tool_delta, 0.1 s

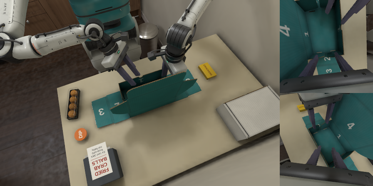R -54 560 350, 46 86 -23, -32 -9 -94, 46. L 100 586 348, 0 100 -1, -35 1 94, 71. Camera 1471, -5 90 44, 100 5 0

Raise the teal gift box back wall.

R482532490478508534500 L498504511499500500501
